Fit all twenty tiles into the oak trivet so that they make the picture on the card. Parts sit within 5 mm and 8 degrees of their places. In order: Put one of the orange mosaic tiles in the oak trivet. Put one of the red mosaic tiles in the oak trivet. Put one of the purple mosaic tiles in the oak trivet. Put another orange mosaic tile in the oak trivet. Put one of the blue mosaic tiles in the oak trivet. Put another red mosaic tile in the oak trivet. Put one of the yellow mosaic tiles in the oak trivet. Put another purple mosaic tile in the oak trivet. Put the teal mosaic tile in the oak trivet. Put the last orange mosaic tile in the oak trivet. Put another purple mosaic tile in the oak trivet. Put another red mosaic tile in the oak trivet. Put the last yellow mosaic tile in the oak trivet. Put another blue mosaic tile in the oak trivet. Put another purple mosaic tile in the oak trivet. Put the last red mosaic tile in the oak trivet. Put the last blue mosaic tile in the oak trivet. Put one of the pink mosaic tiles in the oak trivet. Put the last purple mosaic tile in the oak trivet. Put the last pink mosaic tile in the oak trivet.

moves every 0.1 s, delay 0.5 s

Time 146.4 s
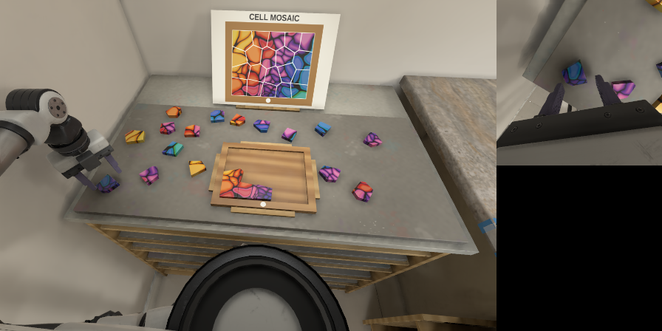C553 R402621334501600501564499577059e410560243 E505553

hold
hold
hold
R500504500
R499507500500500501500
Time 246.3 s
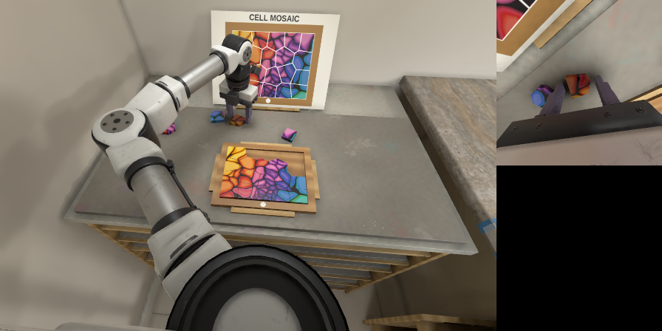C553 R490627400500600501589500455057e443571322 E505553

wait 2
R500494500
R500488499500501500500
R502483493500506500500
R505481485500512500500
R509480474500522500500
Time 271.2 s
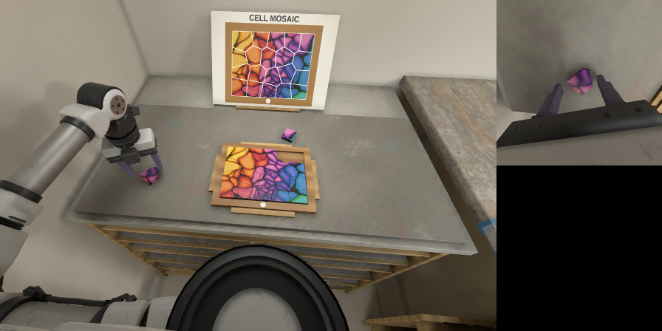C553 R427625343500600501595500531064e409573254 E505553

R500500501
hold
hold
R500495500500500500495
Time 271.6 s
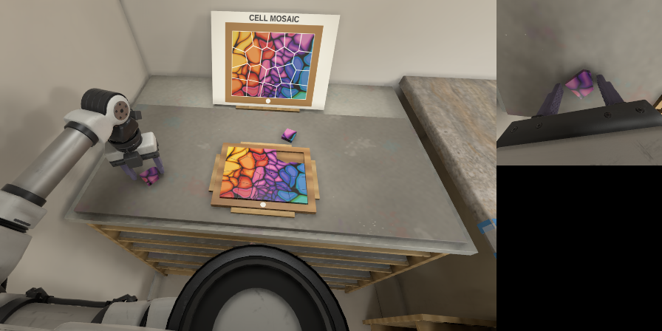C553 R427627342500600501595500531064e409575253 E505553

R502489500500501500500
R508483501500506500500
R518480503500512500500
R532480505500522500500
R544482507500531500500
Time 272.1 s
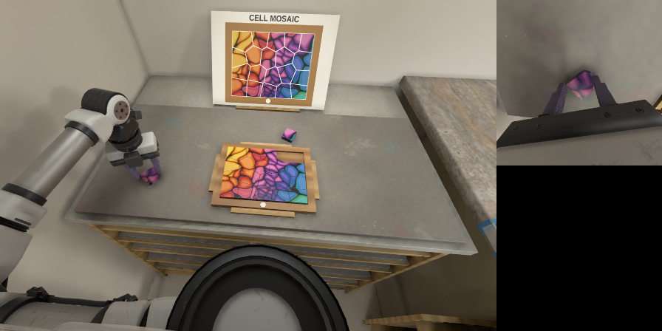C553 R427627343500600501595500531049e409575254 E505553

R552489508499537500500
R557495509499540500500
R559499509500542500500e507503537
R560499509500542499500e510506541
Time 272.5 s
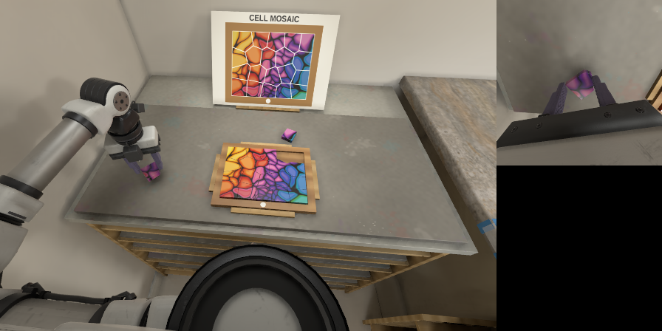C553 R431621343500600501597500522049e409572255 E505553

R560500509500541499500
R559500510500541500500
R559500509500542500500
R559500509500542499500
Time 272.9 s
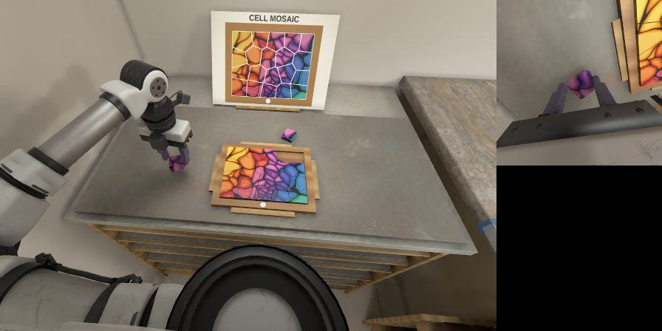C553 R452616347500600500595500470049e410568267 E505553

R559500509500541499500
R559501509500541499500
R558504509500541500500
R555508509500539500500
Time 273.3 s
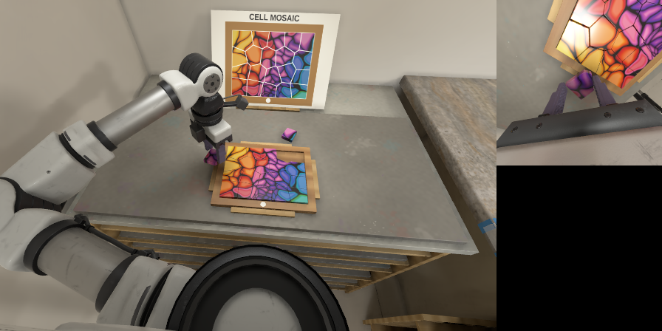C553 R478615351499600500559501419049e416569286 E505553

R545510507500532499500
R534511505500524499500
R521508503501514499500
R510505502501507500500
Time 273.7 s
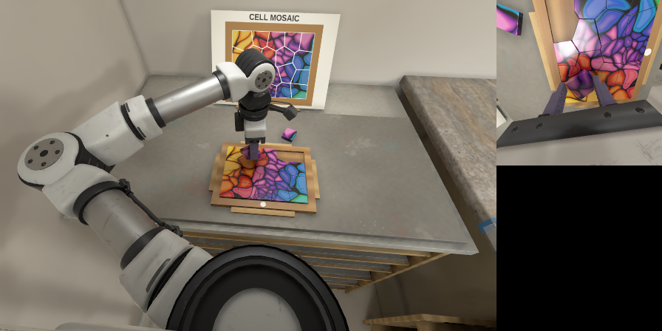C553 R507615355500600500492500400049e432568311 E505553

R503503501
hold
hold
hold
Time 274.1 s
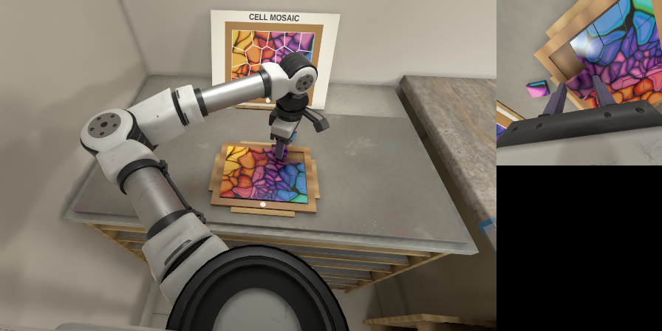C553 R525620358500600500450500413049e443570322 E505553

hold
hold
hold
Re499506500
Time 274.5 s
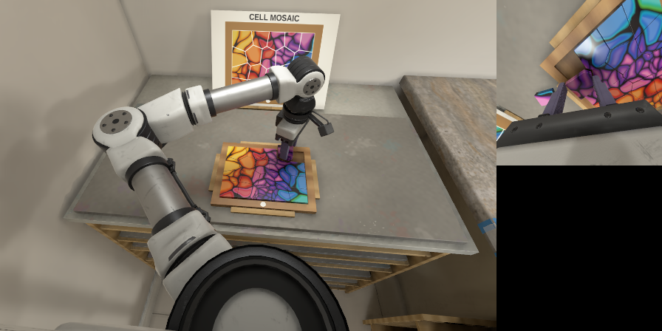C553 R527621358500600501447501415049e444571322 E505553

R500501500500499500500
R500504500
R500505500
R499504499
R498504497
R499504498
R500503499
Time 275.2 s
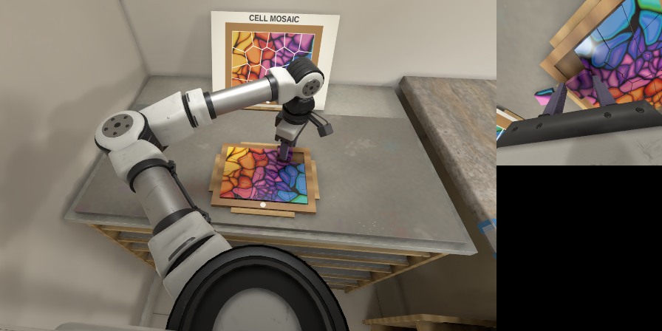C553 R527621358500600501448501415049e444573322 E505553

hold
R500501500500500500510
R500501500500500500503
hold
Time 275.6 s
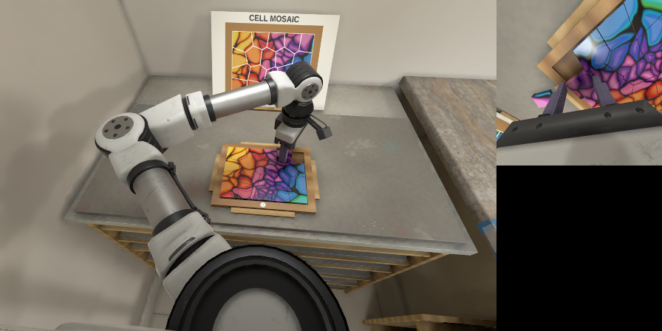C553 R526623358500600501448501415049e443574322 E505553

hold
hold
hold
hold
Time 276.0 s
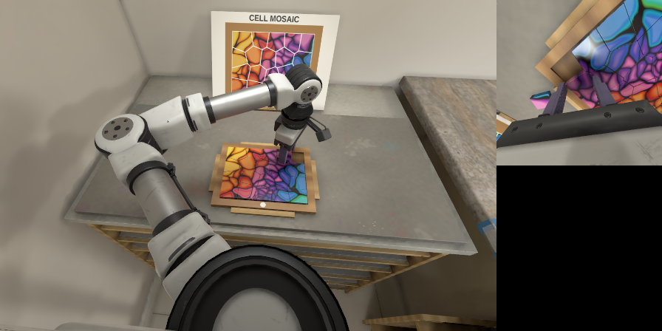C553 R526624357500600501448501414049e443574322 E505553

hold
R500494500
R501489502500500500507
R504487516500501500500
R507490533
R510499548500502500500
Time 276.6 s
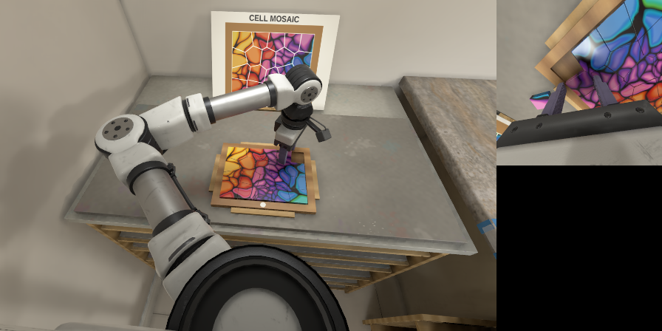C553 R526625357500600501448501414052e443574322 E505553

R512507554500502500500
R509508541
R505506522501501500500
R501503508
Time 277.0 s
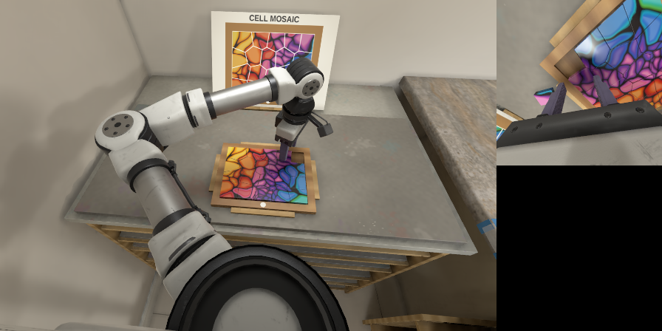C553 R527621360500600501448501415052e445572323 E505553

hold
hold
hold
hold
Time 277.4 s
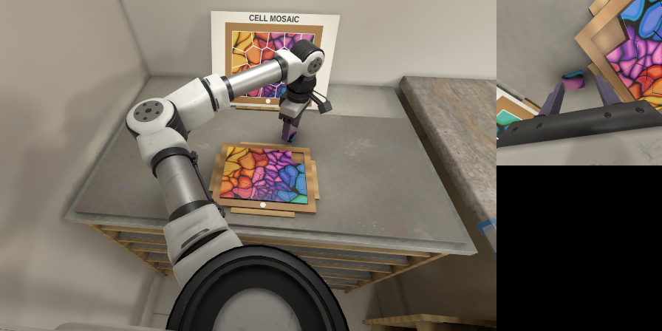C553 R531622380500600500446500416059e456571330 E505553

hold
hold
R500504500
R500508500
R501510500
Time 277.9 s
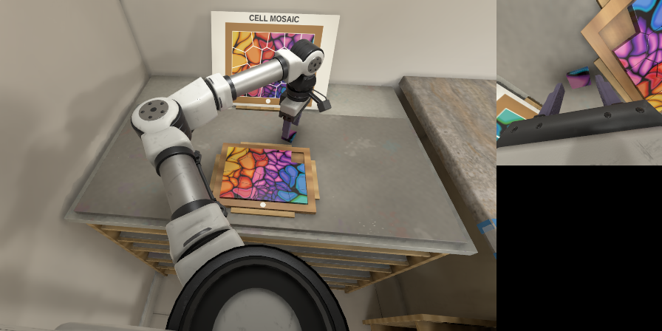C553 R532623382500600501445501416059e457572331 E505553

R501510500
R501507500
R500504500500499499481
hold
R499500500500500500500
hold
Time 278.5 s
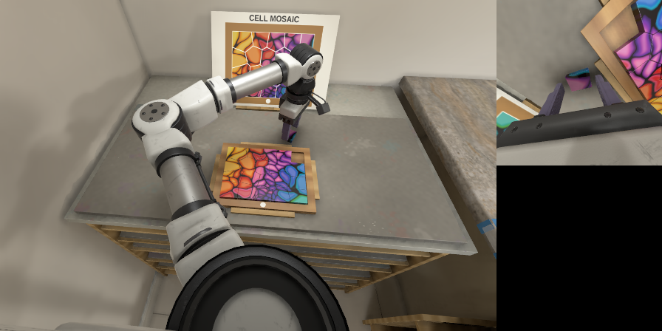C553 R532625382500600501445501416059e457573331 E505553

hold
hold
hold
R500500500500500500494
